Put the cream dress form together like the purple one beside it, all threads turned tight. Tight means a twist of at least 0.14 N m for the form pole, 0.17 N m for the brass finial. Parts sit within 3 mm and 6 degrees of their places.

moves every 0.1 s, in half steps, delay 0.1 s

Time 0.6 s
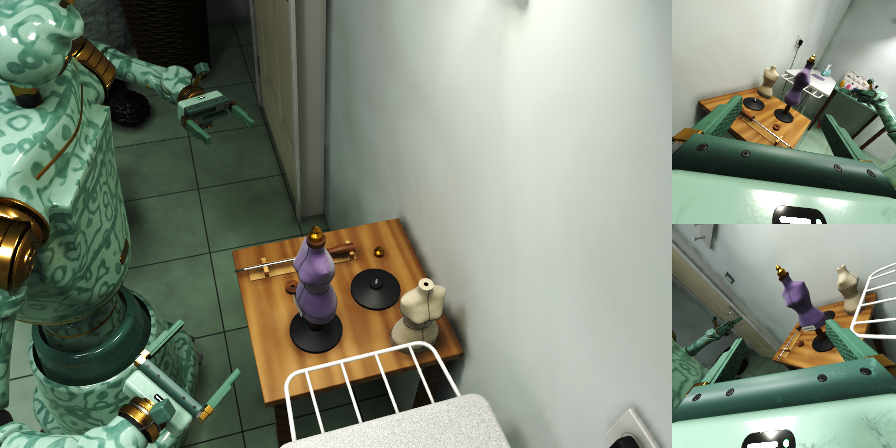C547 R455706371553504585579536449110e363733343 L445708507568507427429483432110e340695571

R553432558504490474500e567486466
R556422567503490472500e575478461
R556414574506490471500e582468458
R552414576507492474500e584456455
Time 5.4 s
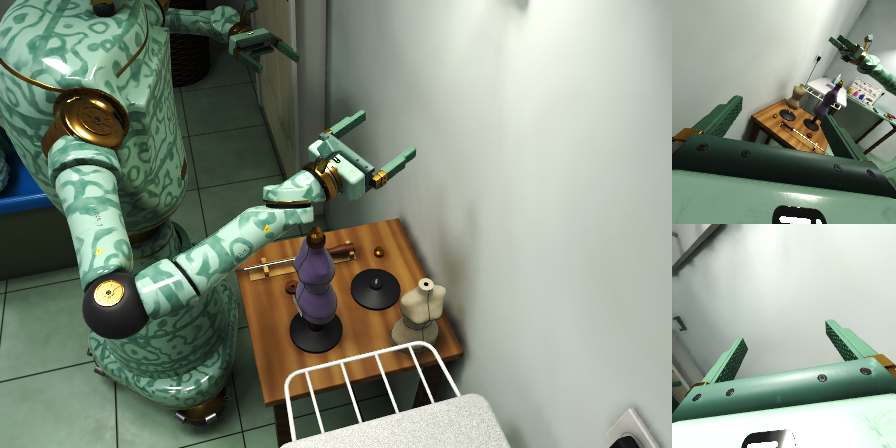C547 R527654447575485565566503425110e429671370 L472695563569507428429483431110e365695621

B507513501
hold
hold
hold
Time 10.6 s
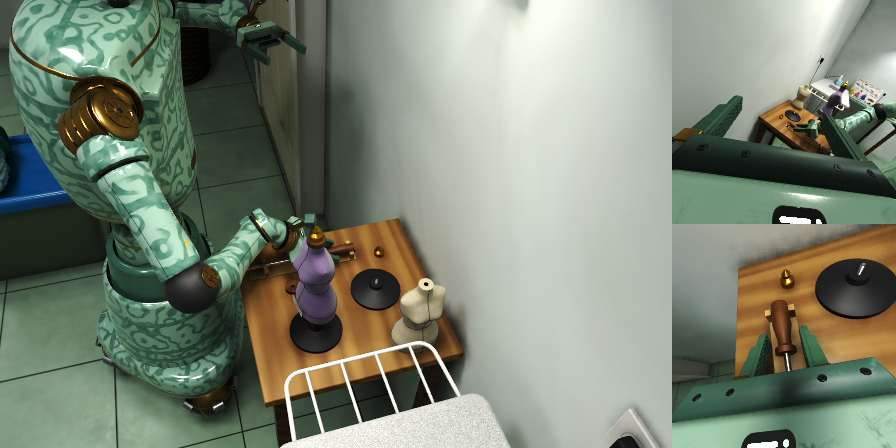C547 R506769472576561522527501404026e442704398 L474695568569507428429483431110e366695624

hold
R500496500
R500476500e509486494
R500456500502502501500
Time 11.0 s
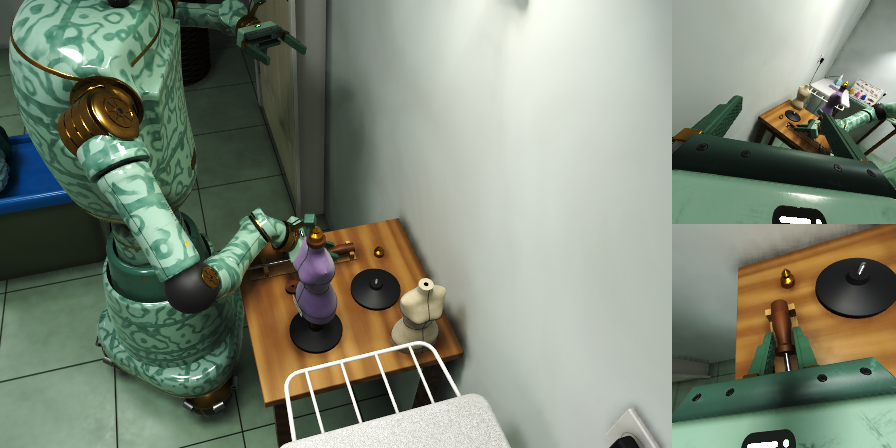C547 R505767472576561522527501404026e442703397 L474695568569507428429483431110e366695624

R501452498508508502500
R505456499517520506500
R513458501538540514500
R520460503556560520500
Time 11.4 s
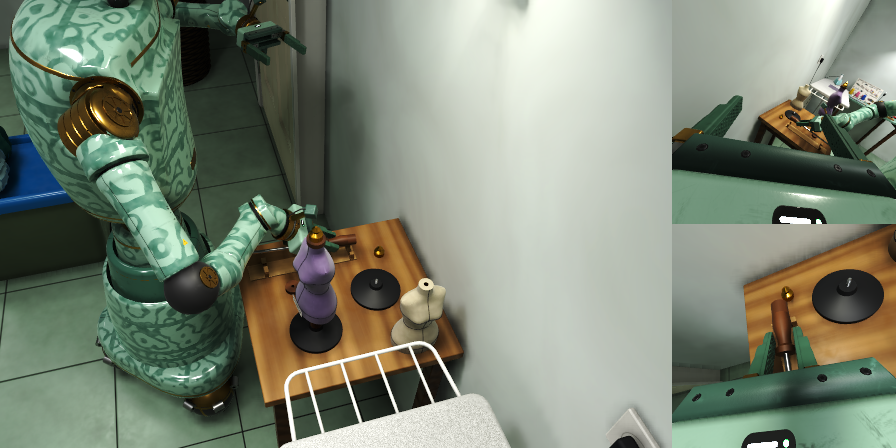C547 R507757472575563519510518402026e442702396 L474695568569507428429483431110e366695624

R525464501566572522500
R528470496570576519500
R529474492571578518500
R529478487570580517500
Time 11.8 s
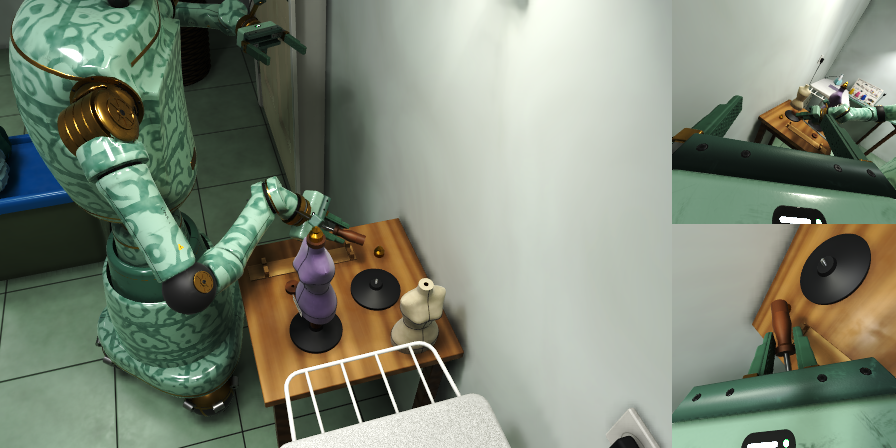C547 R513751471573567511455560433026e439709401 L474695568569507428429483431110e366695624

R529480483569580514500e487532532
R530482478568582511500
R530482474568582511500
R528482470568582508500
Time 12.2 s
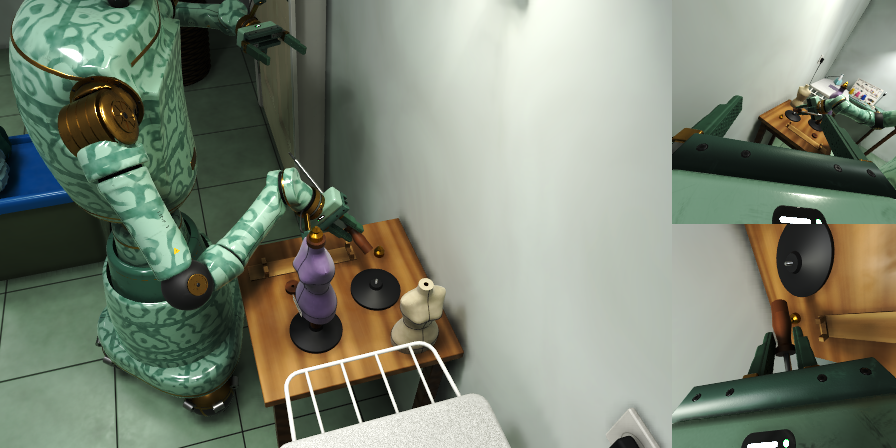C547 R519747466570571503429570507026e435716409 L474695568569507428429483431110e366695624

R528482466566584507500
R527484463565586505500
R528486458562586502500
R527488456563588501500
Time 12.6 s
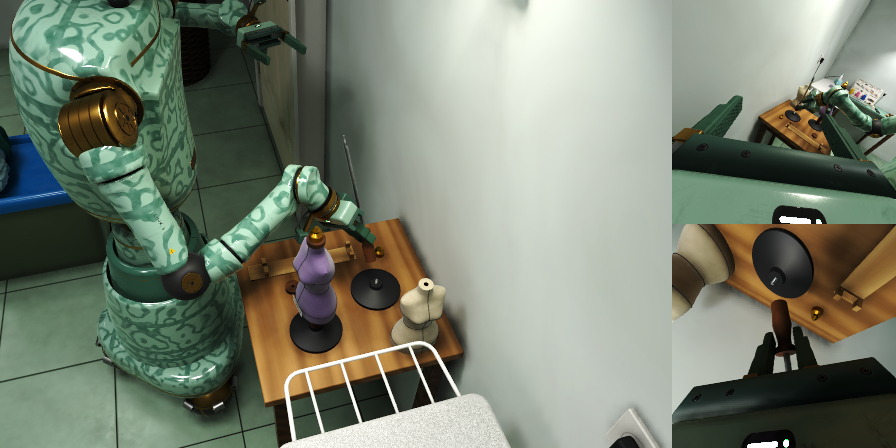C547 R524745459566575497448549570026e433722417 L474695568569507428429483431110e366695624

R526490453559584499500e500518558
R524494453555580498500e503512553
R518500462543566498500
R510510476530548497500
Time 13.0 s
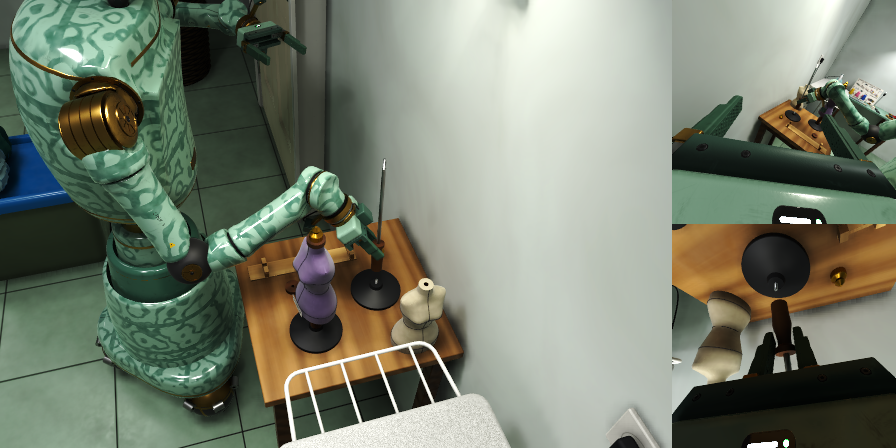C547 R530744449561579490507507600026e432726432 L474695568569507428429483431110e366695624

R506518487515526498500
R502522497505510499500
R500514500
R500504500
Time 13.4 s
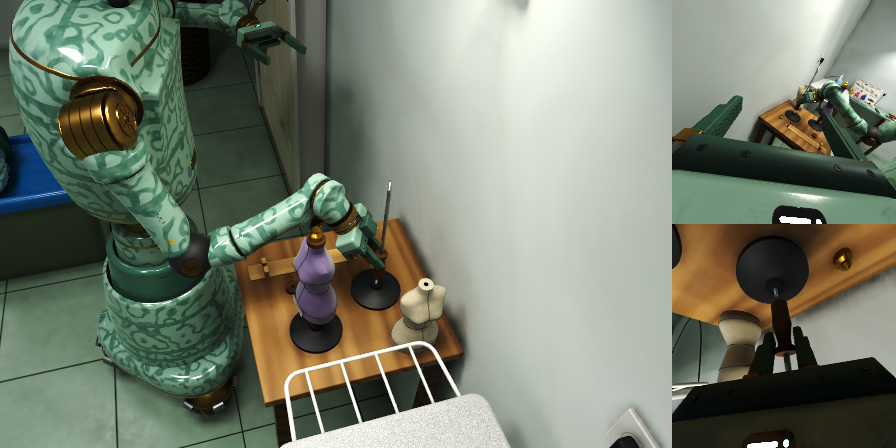C547 R531748447560579488519500598026e431727434 L474695568569507428429483431110e366695624

hold
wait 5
R496506500
R494514499501500498500
R494516499
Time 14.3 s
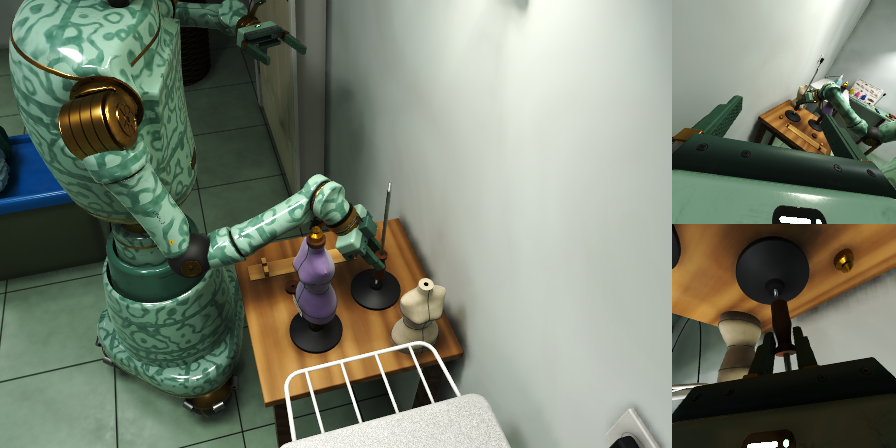C547 R530749447560579488519500598026e430727434 L474695568569507428429483431110e366695624

R497512498
R498510499
R500508500
hold
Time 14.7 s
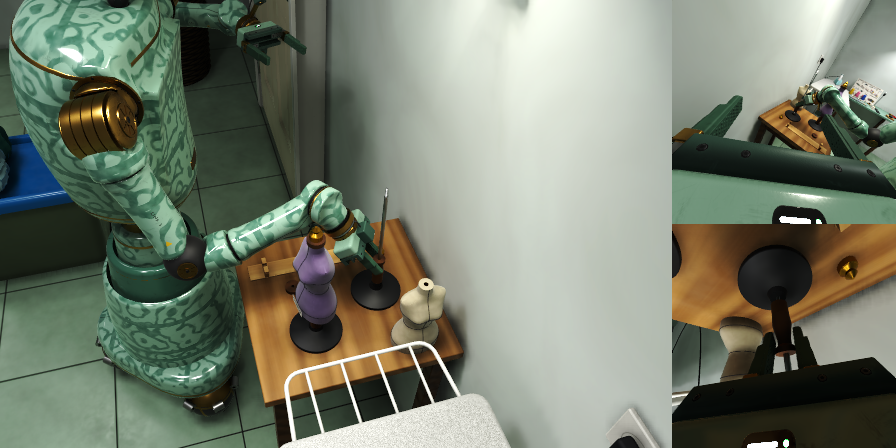C547 R530752447561579489519500598026e429728433 L474695568569507428429483431110e366695624

hold
hold
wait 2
R499506502
R499510502
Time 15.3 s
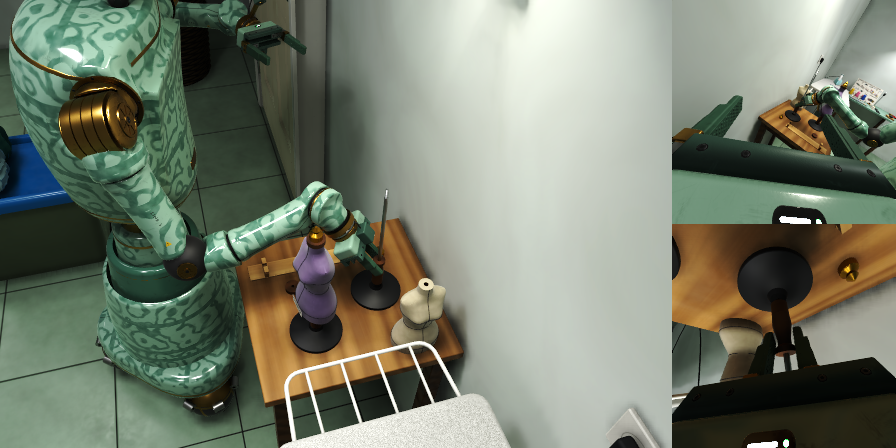C547 R530753447561579489519500598026e429728433 L474695568569507428429483431110e366695624

R498508499
hold
hold
R500500500500500500520
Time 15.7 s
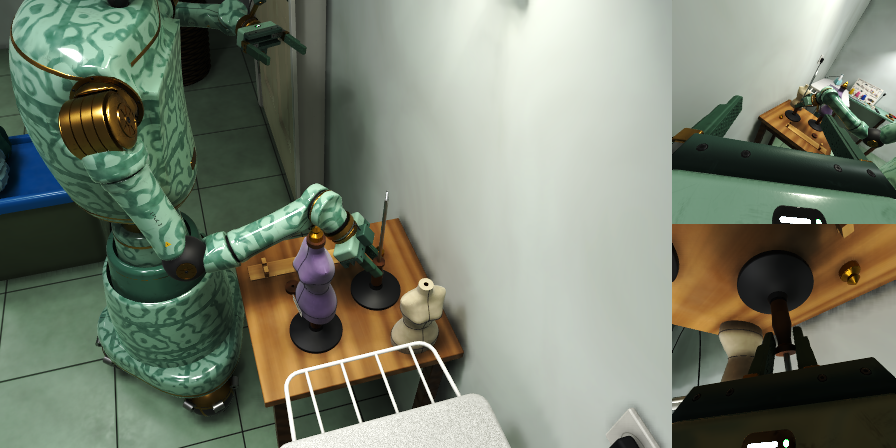C547 R530754447561579489519500598026e429728433 L474695568569507428429483431110e366695624

hold
hold
hold
R498500499
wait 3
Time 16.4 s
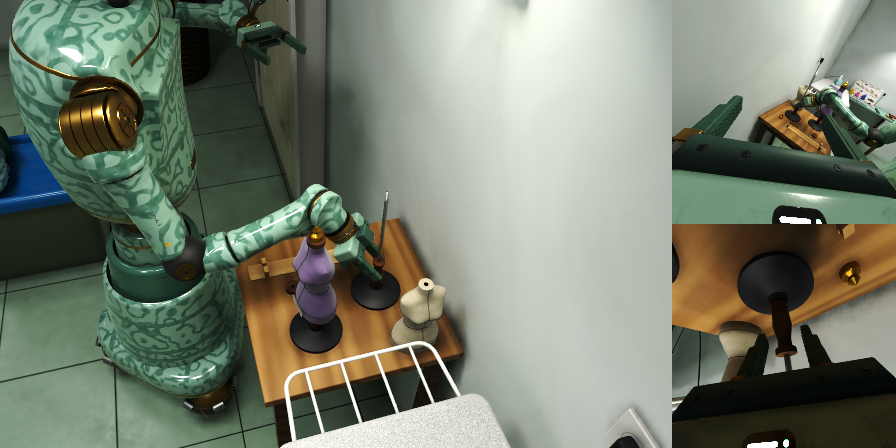C547 R530754447561579489519500598046e429728432 L474695568569507428429483431110e366695624

R481480505
R463464508
R454458510
R460460511498498499500
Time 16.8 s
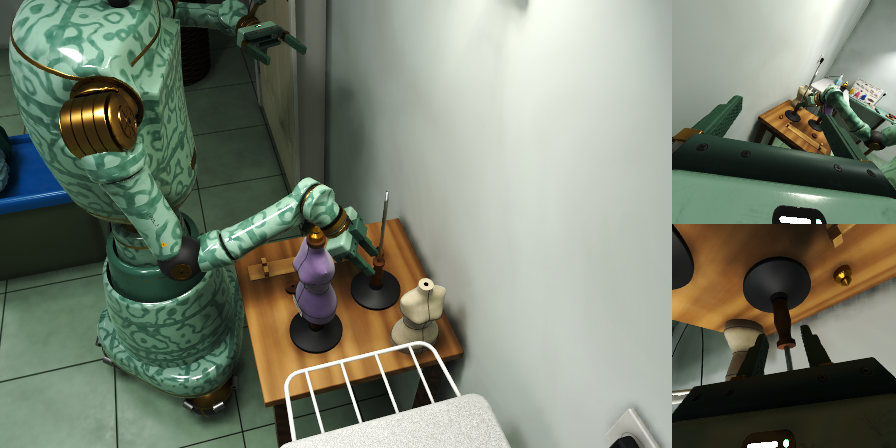C547 R525749448561578489519500598046e426729433 L474695568569507428429483431110e366695624

R474468519492486498500e488502493
R491478530482468496487
R503480542470446491500
R512476554461432488500
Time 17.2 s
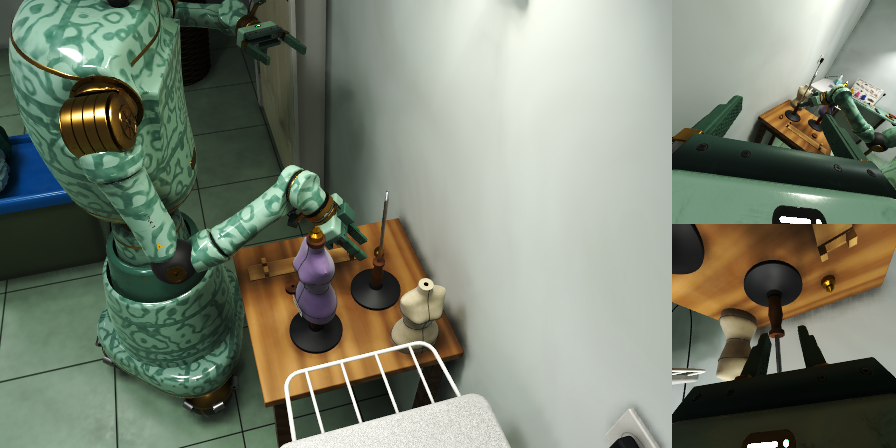C547 R521743454566575493496512599033e424729429 L474695568569507428429483431110e366695624

R517472557451424484500
R521470555445422483500
R524468550439422484500
R523464542437424485500
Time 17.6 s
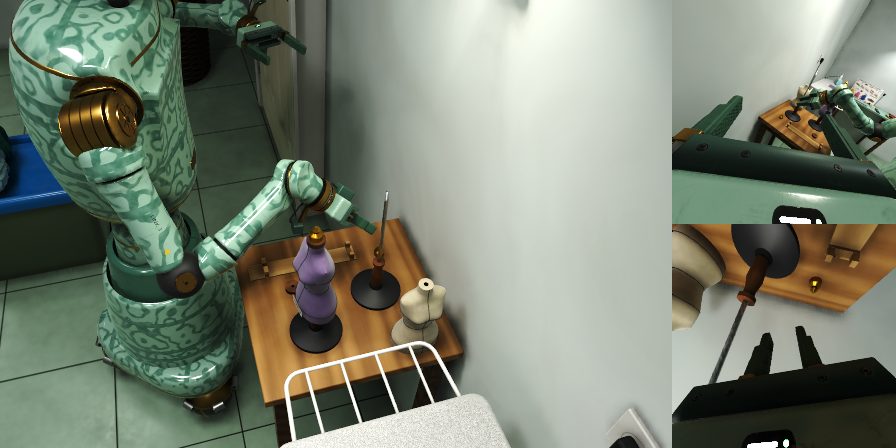C547 R525736466575566505450551569033e433722417 L474695568569507428429483431110e366695624

R522460537435424484500
R522458530432424484500
R520454521428426487500
R518450516427428486500
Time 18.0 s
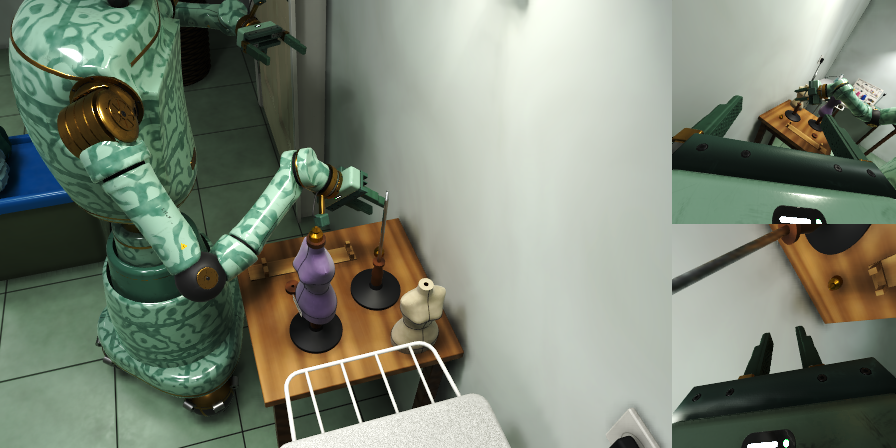C547 R530727473576563515436577502033e445710408 L474695568569507428429483431110e366695624

R517448510426426488500
R515448502427428493500
R513446494428428496500
R510446487428428499500
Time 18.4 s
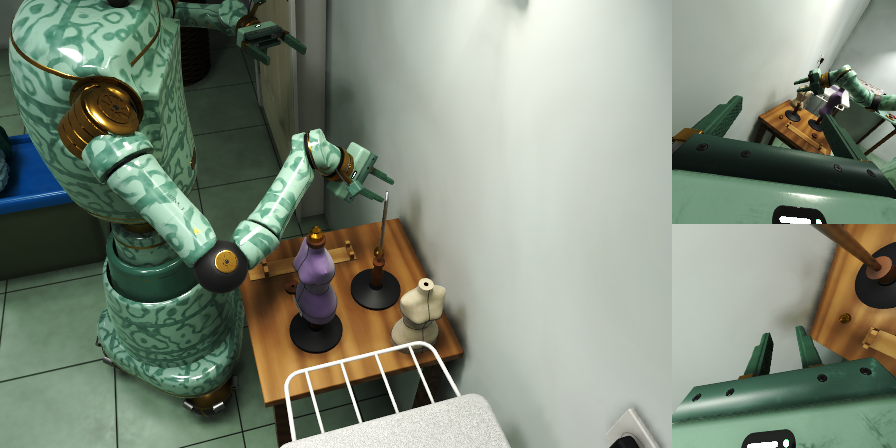C547 R533716474571567520461562432033e456693403 L474695568569507428429483431110e366695624

R507446481433428502500
R503446476436428505500
R501450472440430510500
R498450468444430515500
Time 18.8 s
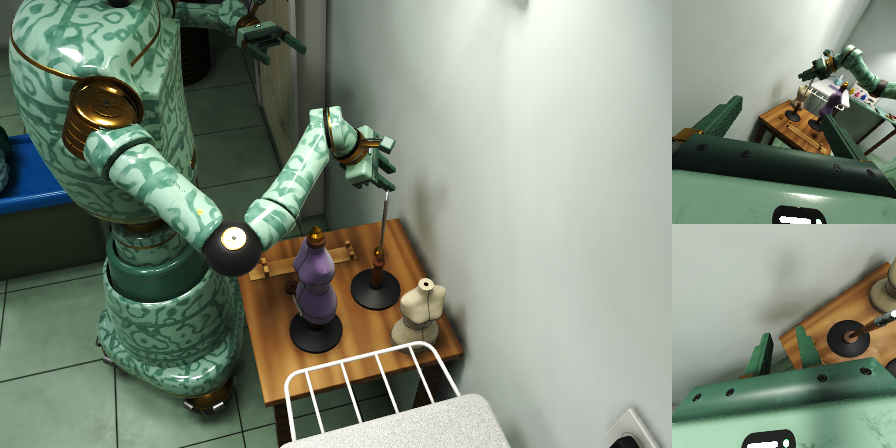C547 R534705469559579519506520402033e463677400 L474695568569507428429483431110e366695624

R497450463448430520500
R493454461453430523500
R490454459457430525500
R488458455463430527500
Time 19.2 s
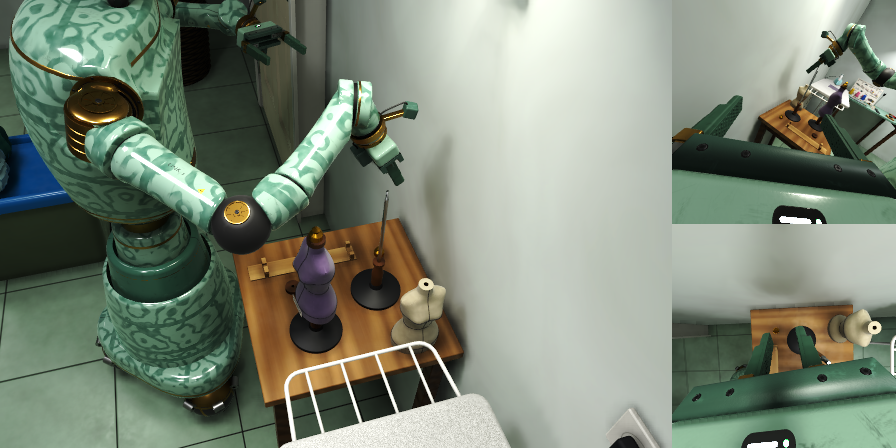C547 R533695461536592513554490417033e467664401 L474695568569507428429483431110e366695624

R487462452468432530500
R485468451471434532500
R485478456477438530500
R485490463483446527500
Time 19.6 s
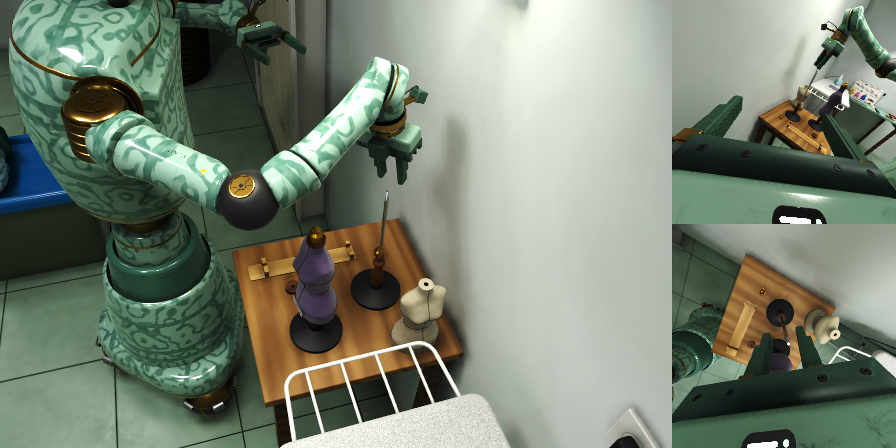C547 R530688450511599505589492455033e470656405 L474695568569507428429483431110e366695624

R490502475489460519500
R495510485493476512500
R497508493496490507500
hold
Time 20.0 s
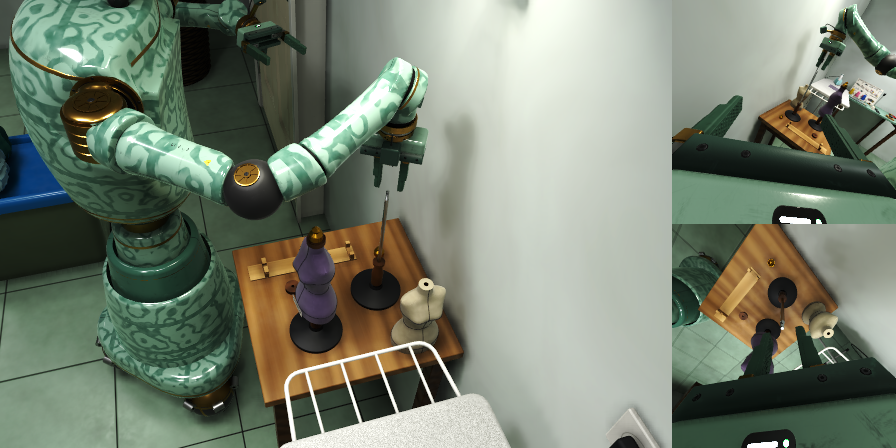C547 R529689447500600500597500475033e471655407 L474695568569507428429483431110e366695624

R498500499500500500500
hold
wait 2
R500520504
R499540506
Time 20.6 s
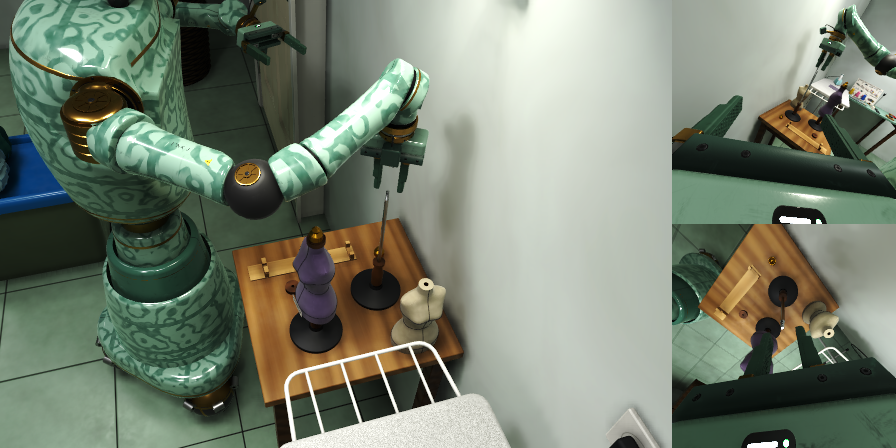C547 R529690447500600500597500475033e471656407 L474695568569507428429483431110e366695624

R499552506
R500552504501500498500
R500552504
R499546502
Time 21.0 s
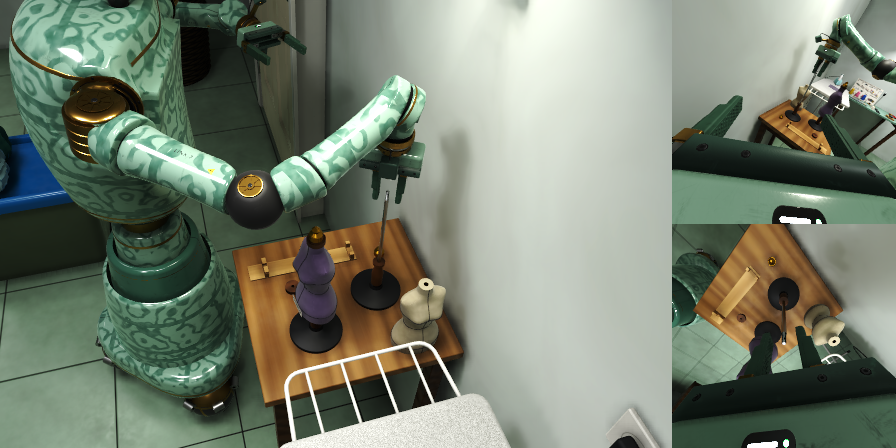C547 R529700448500600500597500475033e471661407 L474695568569507428429483431110e366695624

R499542502
R498534499
R498518499
hold
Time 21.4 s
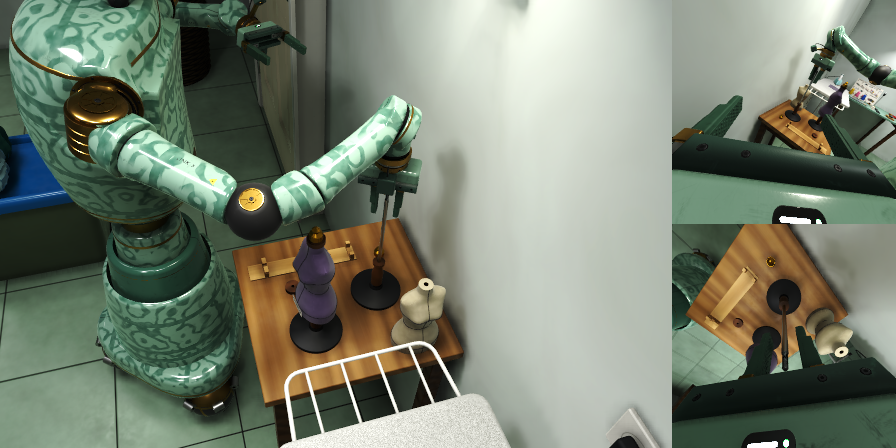C547 R529709448500600500597500475033e470668407 L474695568569507428429483431110e366695624

R500500500502500501500
hold
hold
hold
